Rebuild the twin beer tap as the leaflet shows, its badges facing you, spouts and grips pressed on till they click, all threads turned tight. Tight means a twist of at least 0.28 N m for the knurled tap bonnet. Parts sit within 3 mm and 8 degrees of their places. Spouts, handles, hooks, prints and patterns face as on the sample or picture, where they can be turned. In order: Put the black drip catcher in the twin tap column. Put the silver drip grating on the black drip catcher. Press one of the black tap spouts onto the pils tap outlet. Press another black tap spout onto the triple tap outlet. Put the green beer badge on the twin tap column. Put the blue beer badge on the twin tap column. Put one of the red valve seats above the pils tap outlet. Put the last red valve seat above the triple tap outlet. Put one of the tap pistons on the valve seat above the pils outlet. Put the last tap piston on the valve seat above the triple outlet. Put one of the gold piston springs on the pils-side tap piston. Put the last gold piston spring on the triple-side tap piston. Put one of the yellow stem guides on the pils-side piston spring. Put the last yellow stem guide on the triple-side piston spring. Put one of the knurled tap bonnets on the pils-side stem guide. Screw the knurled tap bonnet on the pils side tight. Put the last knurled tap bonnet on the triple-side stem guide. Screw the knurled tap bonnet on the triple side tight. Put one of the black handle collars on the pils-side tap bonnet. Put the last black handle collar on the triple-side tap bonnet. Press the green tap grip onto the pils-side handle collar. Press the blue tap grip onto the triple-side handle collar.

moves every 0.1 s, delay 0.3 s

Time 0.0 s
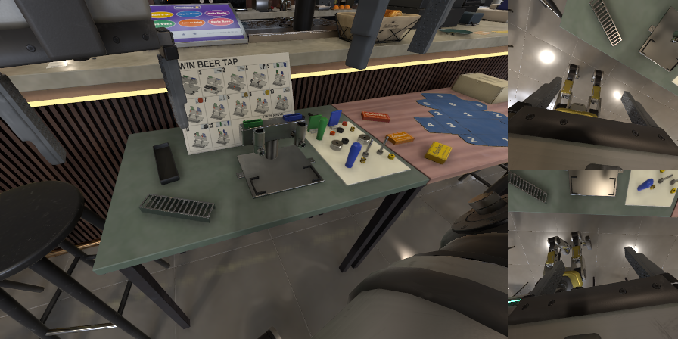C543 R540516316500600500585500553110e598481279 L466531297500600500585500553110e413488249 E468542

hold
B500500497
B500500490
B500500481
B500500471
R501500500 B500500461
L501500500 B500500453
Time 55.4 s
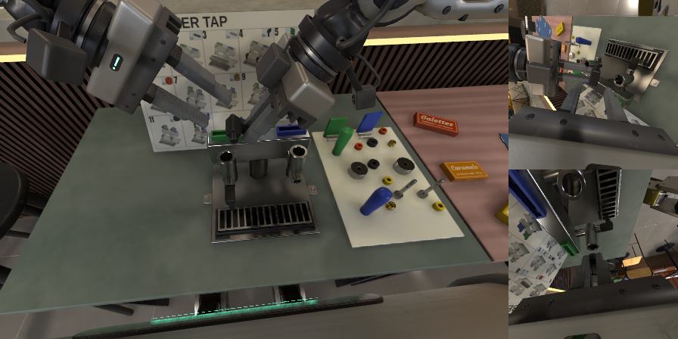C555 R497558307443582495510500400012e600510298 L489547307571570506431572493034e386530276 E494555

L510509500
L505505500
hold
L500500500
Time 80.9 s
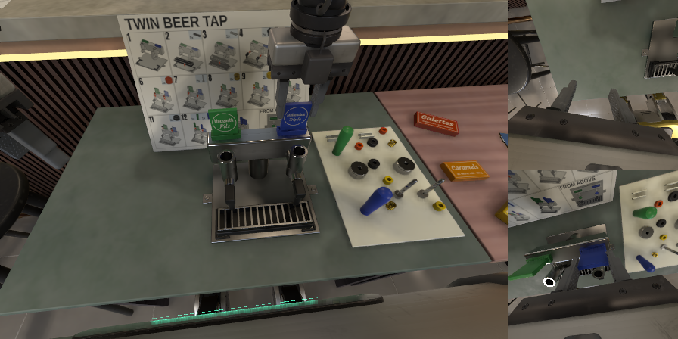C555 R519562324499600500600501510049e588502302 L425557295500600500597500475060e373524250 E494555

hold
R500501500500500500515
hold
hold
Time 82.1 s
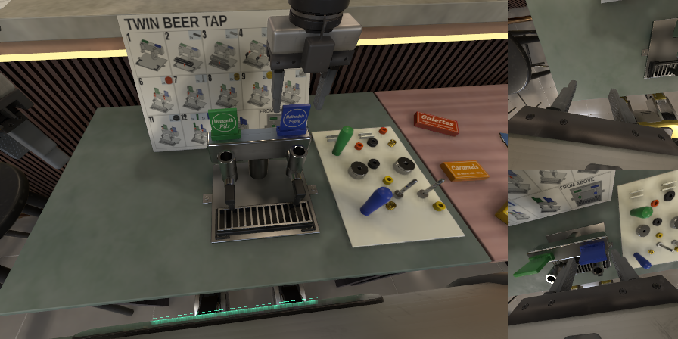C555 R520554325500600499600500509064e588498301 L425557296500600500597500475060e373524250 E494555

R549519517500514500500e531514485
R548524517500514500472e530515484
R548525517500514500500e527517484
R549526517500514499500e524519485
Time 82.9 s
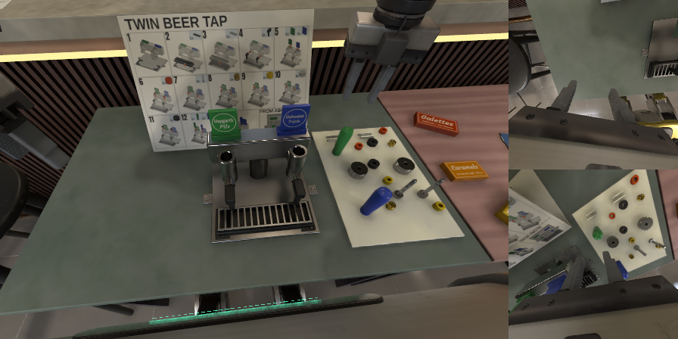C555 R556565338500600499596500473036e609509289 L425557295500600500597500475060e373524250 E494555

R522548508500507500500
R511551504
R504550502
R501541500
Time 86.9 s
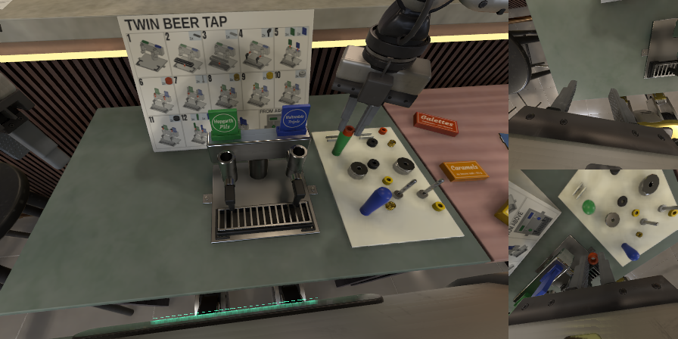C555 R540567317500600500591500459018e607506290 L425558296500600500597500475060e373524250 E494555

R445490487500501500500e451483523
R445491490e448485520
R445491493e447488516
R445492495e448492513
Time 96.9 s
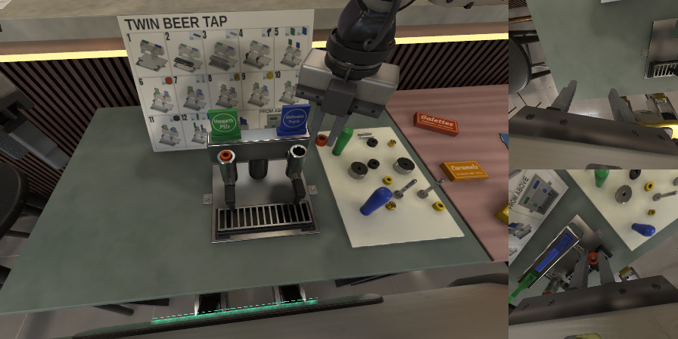C555 R525564310500600500591500458019e595503299 L425557295500600500597500475060e373523250 E494555

R500503500500499500500
hold
hold
hold
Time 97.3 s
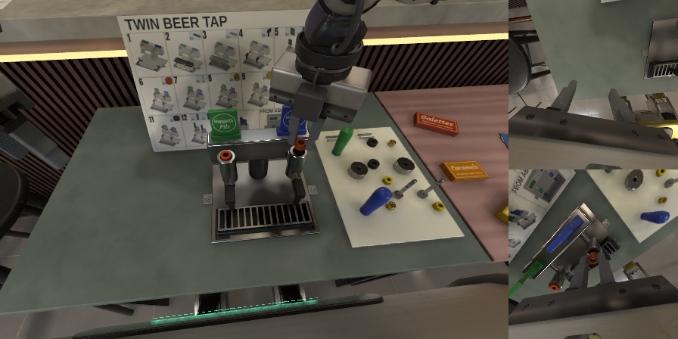C555 R520566309500600500591500458019e592503301 L425558295500600500597500475060e373523250 E494555

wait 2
R500503501500500500494
R500506501
R500508500
R500508500
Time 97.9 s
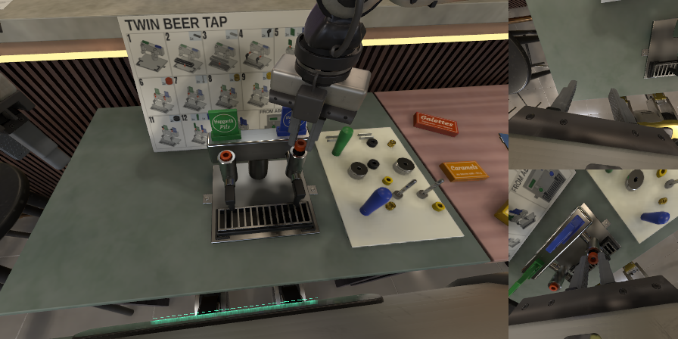C555 R520566309500600500591500459018e592503301 L425558295500600500597500475060e373523250 E494555

R500507500
R500505500
hold
hold
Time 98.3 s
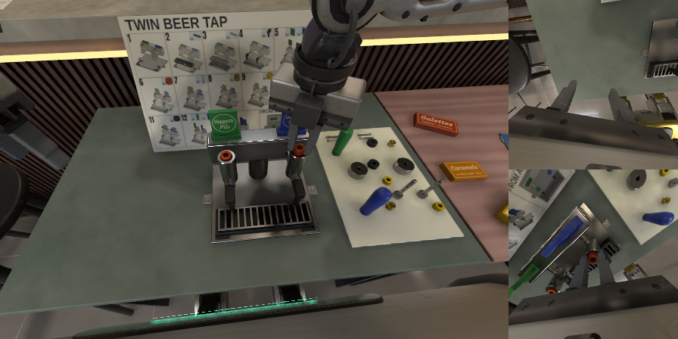C555 R520569309500600500591500459018e592505302 L425558295500600500597500475060e373523250 E494555

hold
R500501501500500500515
hold
hold
R500500500
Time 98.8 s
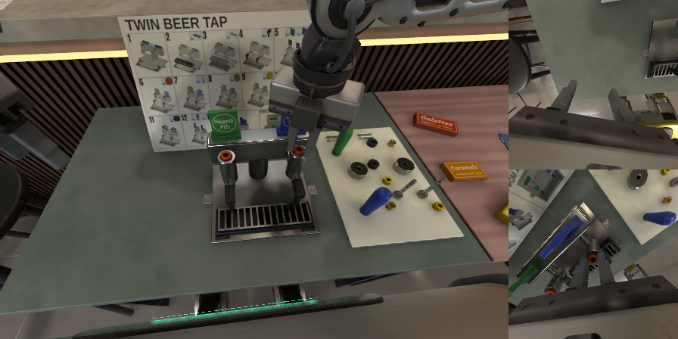C555 R520570309500600500591500459021e592505302 L425558296500600500597500475060e373523250 E494555

R500497500
R501490500
R509485500
R523485499500498500500
R538493498500496500500
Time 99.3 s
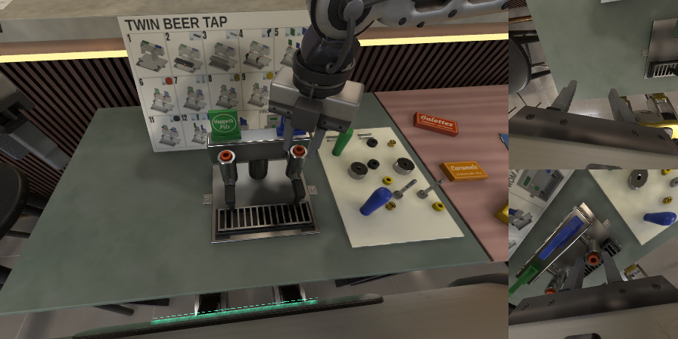C555 R521569309500600500591500459033e592504301 L425558295500600500597500475060e373523250 E494555

R548506497500494500500
R553516497500493500500e544519463
R554519497500493499500
R553518498500494499497
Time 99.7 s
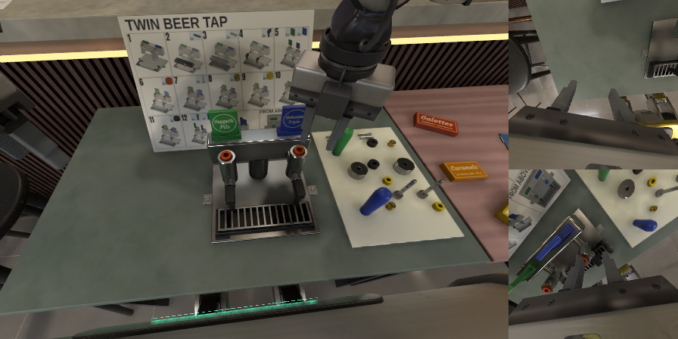C555 R532565309500600500593500462033e605507292 L425558295500600500597500475060e373523250 E494555

R553518498500494500500
R554519497500494500500
R554519497500494499500
R551518498500494499500
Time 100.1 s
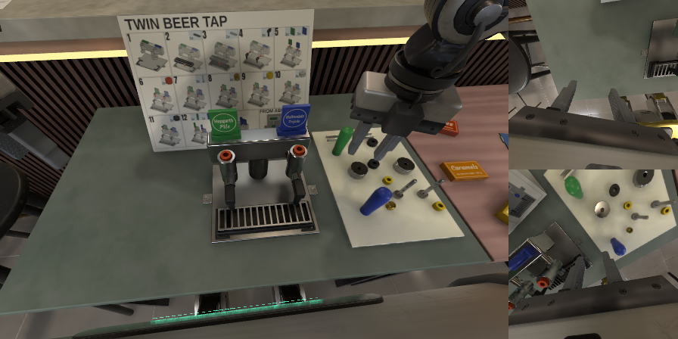C555 R555572308500600500596500471030e622518273 L425557295500600500597500475060e373523250 E494555

R547518498500494499500
R535518498500496499500
R518516499500498499500
R506511501
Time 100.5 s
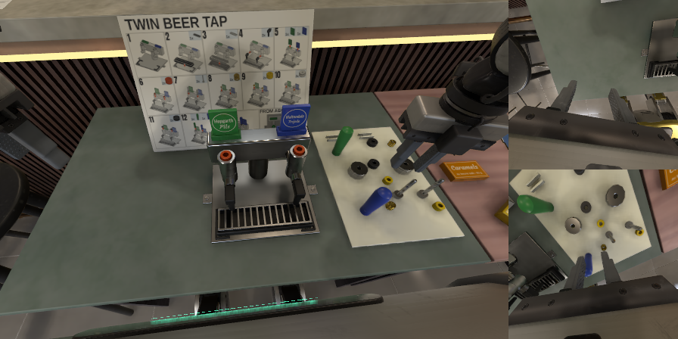C555 R577580307500600500598500480030e629527253 L425557295500600500597500475060e373523250 E494555

R501506501
R500502500500500500500
hold
hold
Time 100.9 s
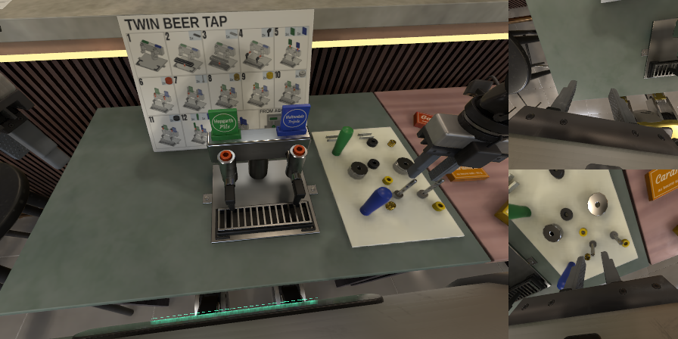C555 R585586306500600500599500483030e629528250 L425557295500600500597500475060e373523250 E494555

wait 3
R499504500
R499509500
R500514499
R500516500
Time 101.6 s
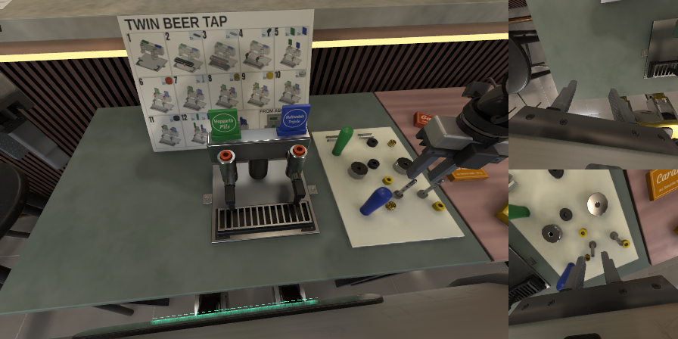C555 R584587306500600500599500483030e629529250 L425557295500600500597500475060e373523250 E494555

R500515500
R500512500
R500507500
hold
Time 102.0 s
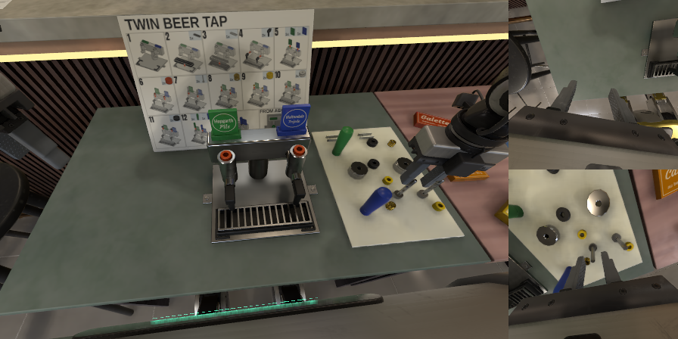C555 R584593306500600500599500483030e629529251 L425557295500600500597500475060e373523250 E494555

hold
R499499500500500500470
hold
R500500500
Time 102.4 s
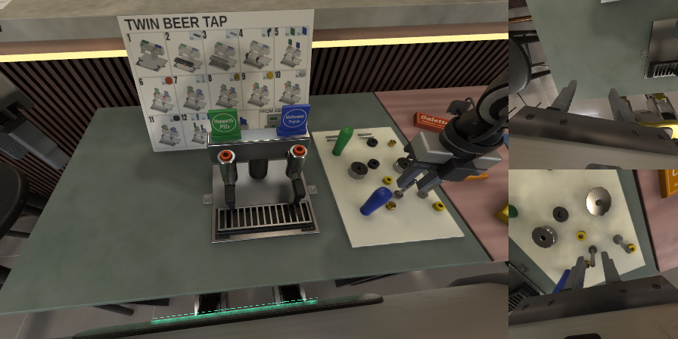C555 R584595306500600500599500483030e629529251 L425557295500600500597500475060e373523250 E494555

hold
R500499500
R500494500
R498487500
R490477501
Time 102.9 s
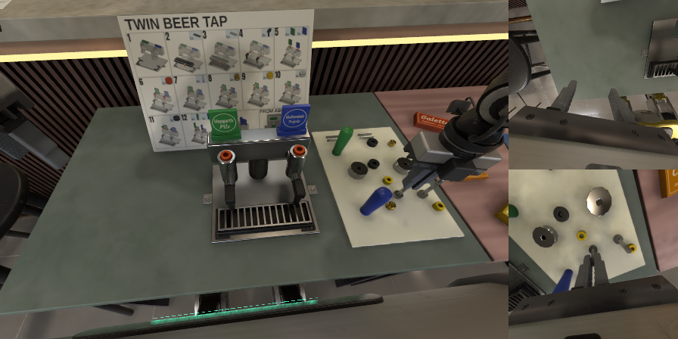C555 R584595306500600500599500483006e629529251 L425557295500600500597500475060e373523250 E494555

R480470501
R467468502
R458471502e490482536
R454472503e486476542
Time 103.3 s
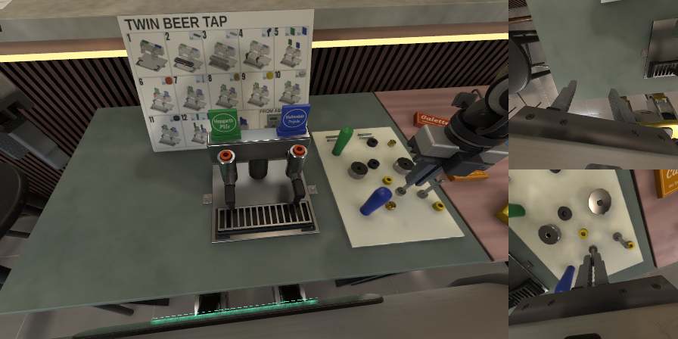C555 R581588306500600500599500483006e629527253 L425557295500600500597500475060e373523250 E494555

R454472503
R454473502
R454473502
R454473502
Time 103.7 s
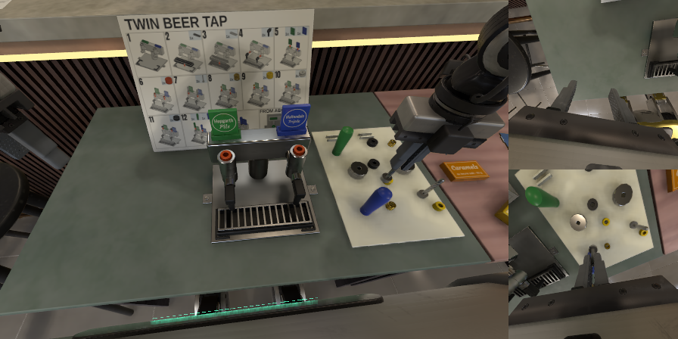C555 R564575307501600500599499483006e623518271 L425557295500600500597500475060e373523250 E494555

R453473502
R453473503e464471530
R454473503
R458475502
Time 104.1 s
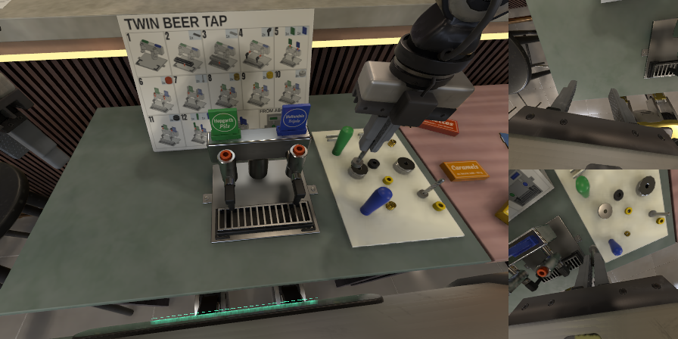C555 R544563308501600500599499483006e610507287 L425557295500600500597500475060e373523250 E494555

R463481502
R476493501
R489505500
R497507500
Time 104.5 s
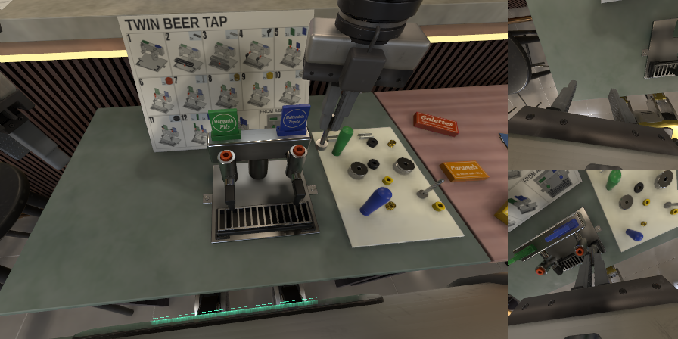C555 R525553309501600500599499483006e594498297 L425558295500600500597500475060e373523250 E494555

hold
hold
hold
hold
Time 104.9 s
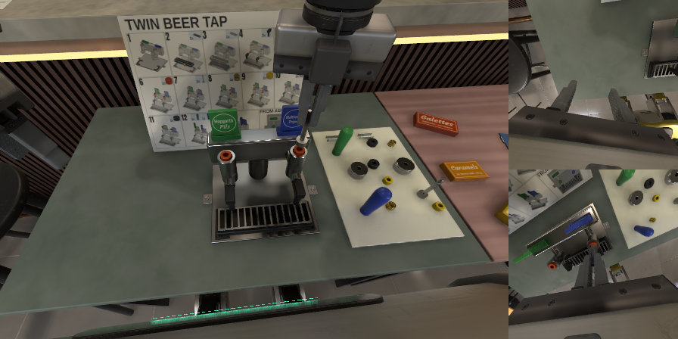C555 R520553309500600500599500483006e591498299 L425558295500600500597500475060e373523250 E494555

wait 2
R501505500
R501509500
R501512500
R500512500e502501500
R500512500
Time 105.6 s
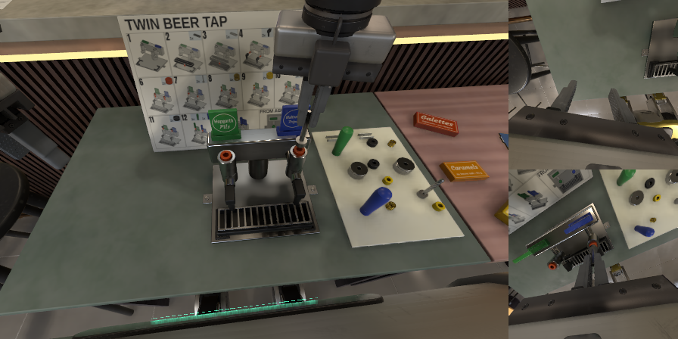C555 R521555309500600500599500483006e592499299 L425558295500600500597500475060e373523250 E494555

R500513500
R500516500
R500517500
R500515500
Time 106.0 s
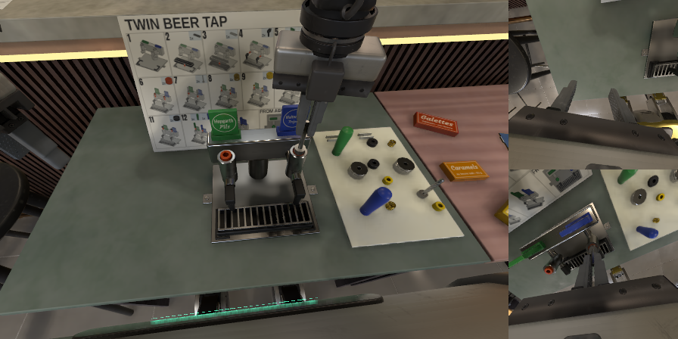C555 R521559309500600500599500483006e592500300 L425558296500600500597500475060e373523250 E494555

R500511500
hold
R500503500
hold
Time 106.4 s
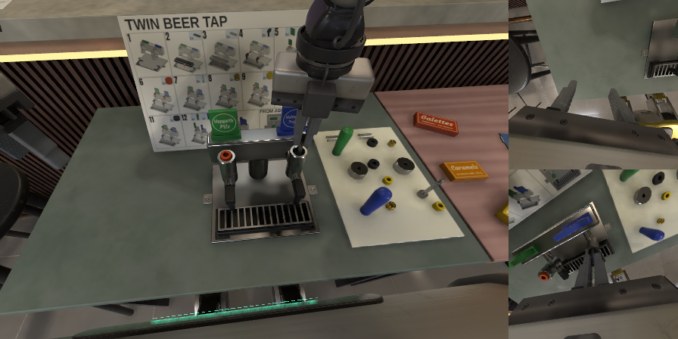C555 R521565309500600500599500483006e592502301 L425557295500600500597500475060e373523250 E494555

hold
R500504500
R500505500
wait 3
R500499500
R500490500
R500474500
R498464500
R487468499e487482499
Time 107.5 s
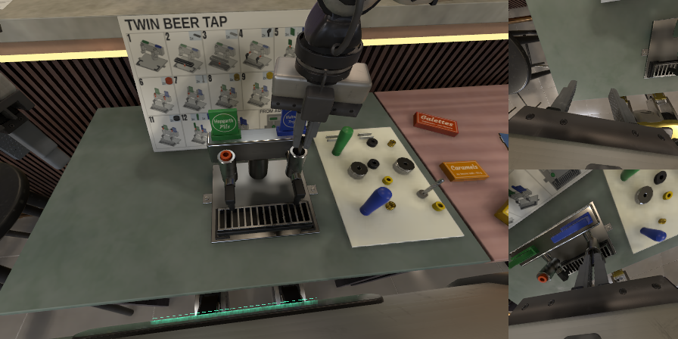C555 R521565309500600500599500483006e592502300 L425558295500600500597500475060e373523250 E494555

R472479498e473482506
R457492496e459486513
R449501495e451492515
R448506495e450496513
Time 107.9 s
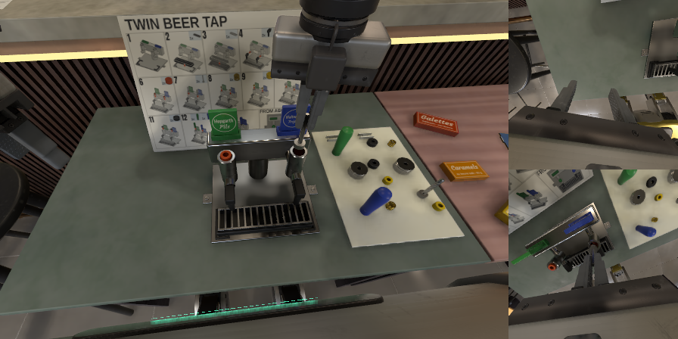C555 R517552309500600500599500483006e586495300 L425557296500600500597500475060e373523250 E494555

R453505496e455498509
R466504497e467499505
R479503498
R491501499
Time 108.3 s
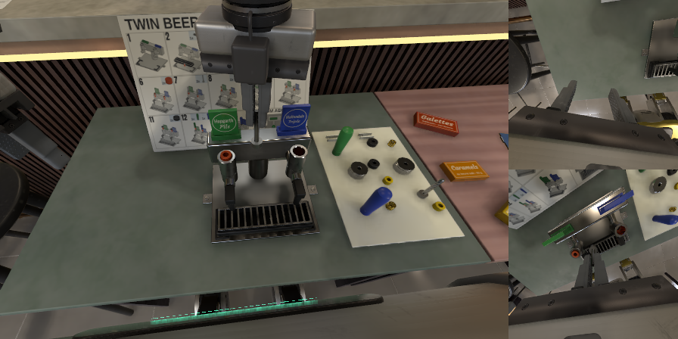C555 R496552307501600500599499483006e566492306 L425557295500600500597500475060e373523250 E494555

R497500500
hold
hold
hold
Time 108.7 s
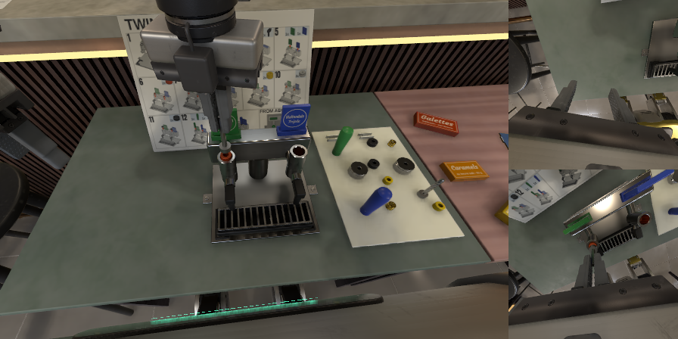C555 R488553306500600500599500483006e560492306 L425557295500600500597500475060e373523250 E494555

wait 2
R500504500
R501509500
R501511500
R500511500
R500512500
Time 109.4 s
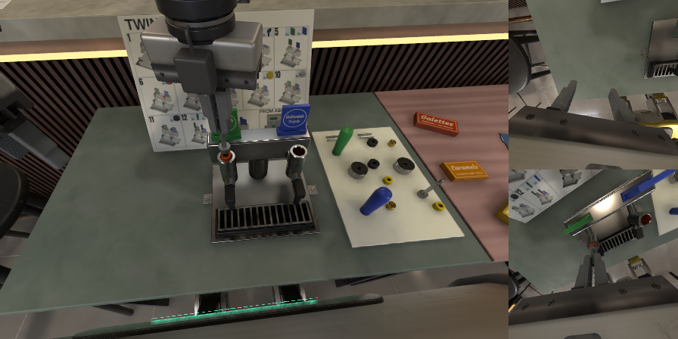C555 R488555306500600500599500483006e560493307 L425557295500600500597500475060e373523250 E494555

R500514500
R500516500
R500518500
R500515500
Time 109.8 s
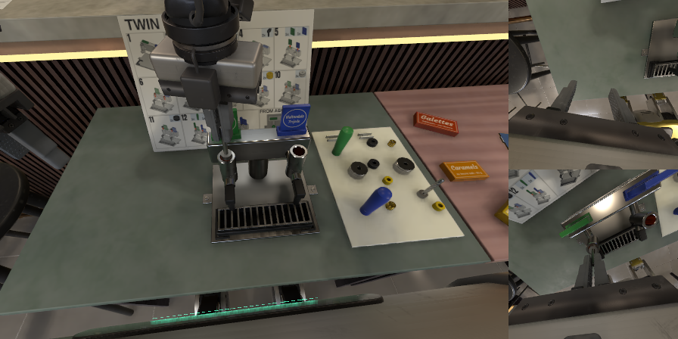C555 R488560307500600500599500483006e560495308 L425557296500600500597500475060e373523250 E494555

R500511500
hold
hold
hold
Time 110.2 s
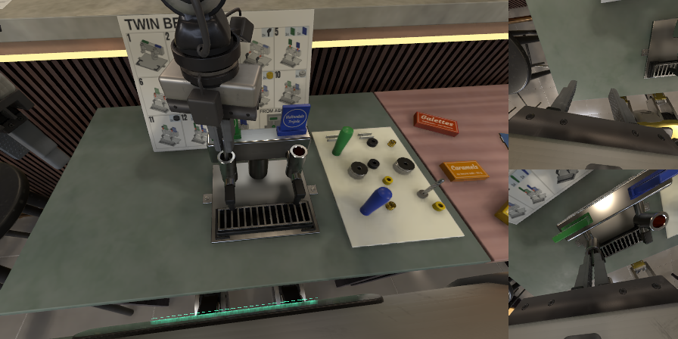C555 R488565307500600500599500483006e559498309 L425557295500600500597500475060e373523250 E494555

R500502500500500500521
hold
hold
hold
R500497500
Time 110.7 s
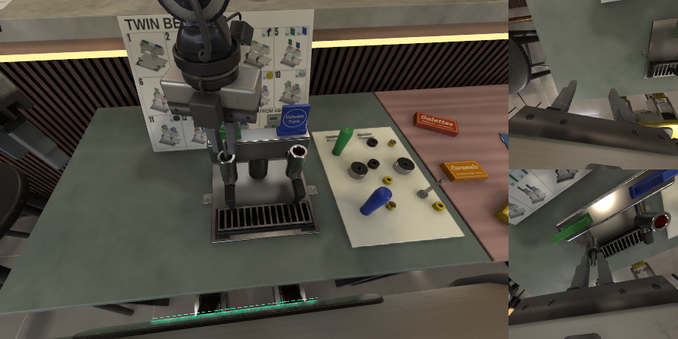C555 R488566306500600500599500483027e559498309 L425557295500600500597500475060e373523250 E494555

R500491500
R502481500
R506470500
R518473500e520486491
R536490500
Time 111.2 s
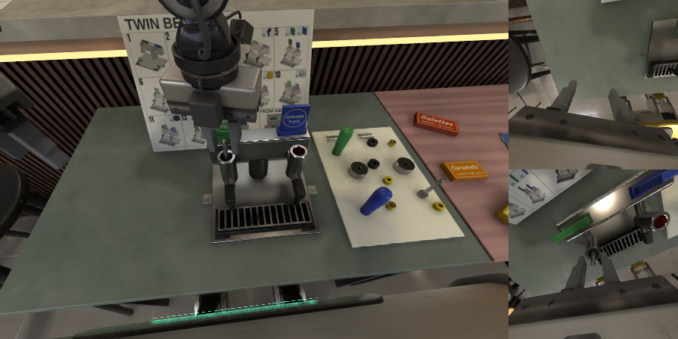C555 R489563306500600500599500483027e560497308 L425557295500600500597500475060e373523250 E494555

R549506500
R552513501
R552514500
R552514500e550513482
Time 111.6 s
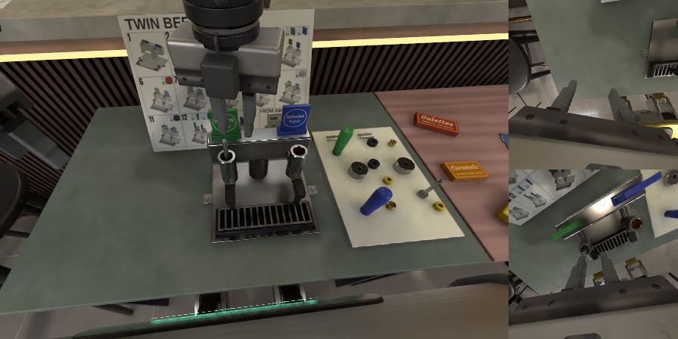C555 R499556306500600500599500483027e574495305 L425557295500600500597500475060e373523250 E494555

R552514500e549513477
R551514500e547515473
R551514500500500500504
R551514500
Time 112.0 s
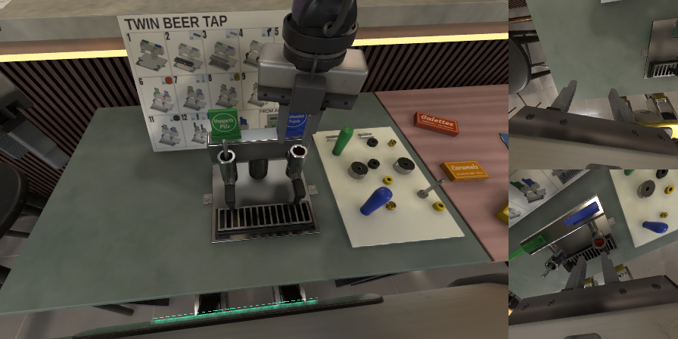C555 R522562306500600500599500483027e596501297 L425557296500600500597500475060e373523250 E494555

R552514500
R552514500
R552514500
R552514500500500499500
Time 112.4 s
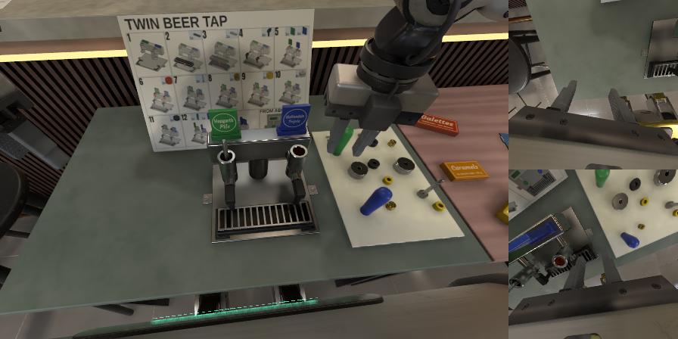C555 R543568306499600500599501483031e615511282 L425557295500600500597500475060e373523250 E494555

R552514500
R552514500
R551513501
R551513501
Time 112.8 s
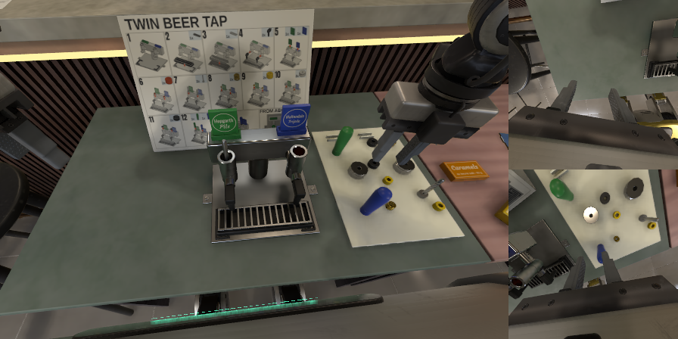C555 R566574306499600500599501483031e626522263 L425557295500600500597500475060e373523250 E494555

R549514500
R545514500e501514472
R532514501e500511483
R515514501
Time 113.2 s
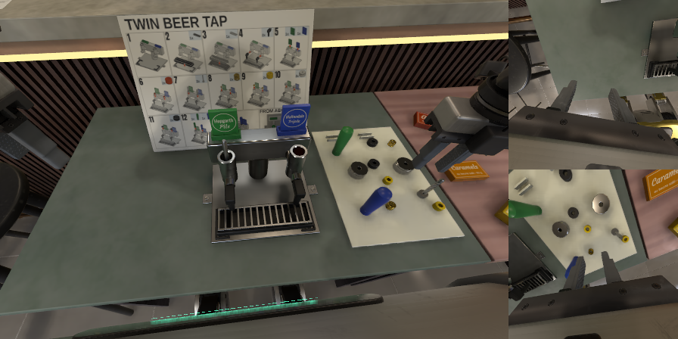C555 R588580306499600500599501483031e630530246 L425557295500600500597500475060e373523250 E494555

R504511500
R500505500
hold
hold
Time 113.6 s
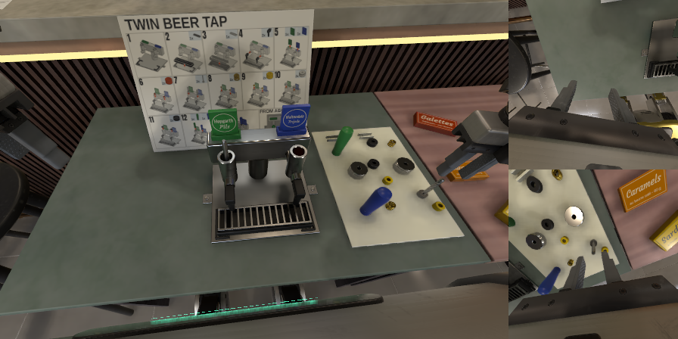C555 R599586306500600500599500483031e630533241 L425557295500600500597500475060e373523250 E494555

hold
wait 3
R500505500
R500510500
R500515501
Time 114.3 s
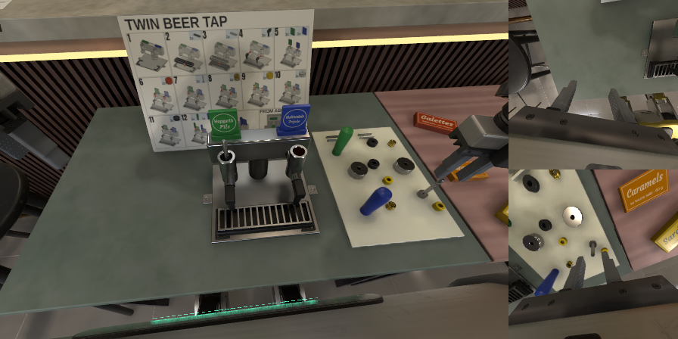C555 R599586306500600500599500483031e630533241 L425558295500600500597500475060e373523250 E494555

R500516500
R500515500
R500512500
R500507500
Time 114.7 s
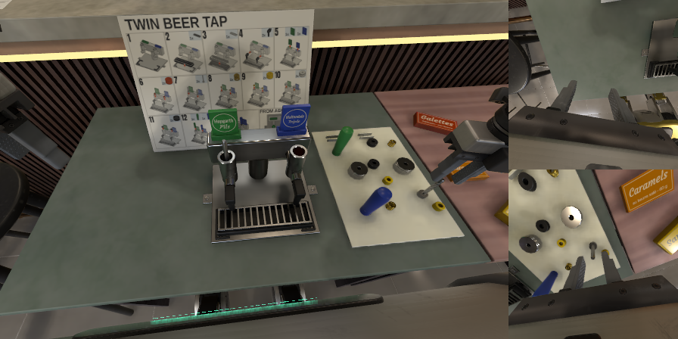C555 R599591306500600500599500483031e630532241 L425557295500600500597500475060e373523250 E494555

hold
hold
R500499500500500500469
hold
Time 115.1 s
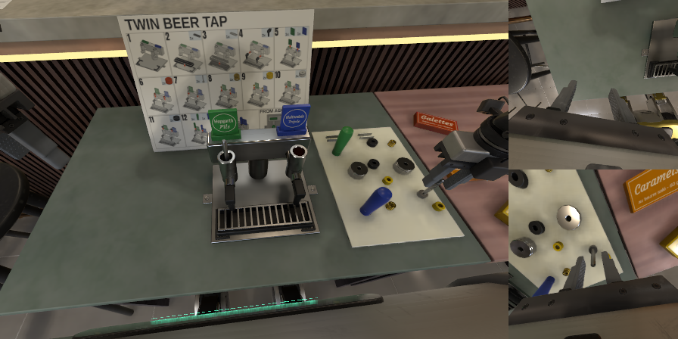C555 R599595306500600500599500483031e630532242 L425557295500600500597500475060e373523250 E494555

R500500500
hold
R500499500
R499494500
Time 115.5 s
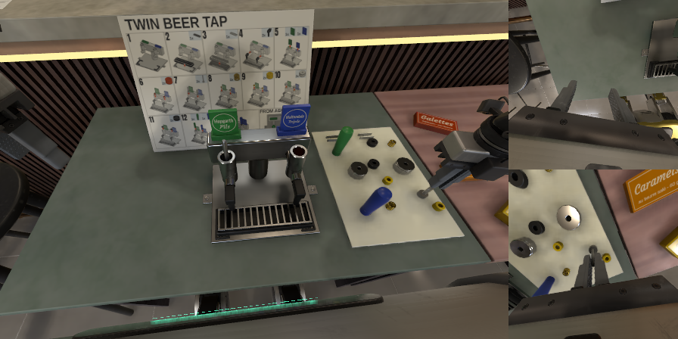C555 R599595306500600500599500483006e630532242 L425557295500600500597500475060e373523250 E494555

R497487500
R489478501
R478471501
R465470502
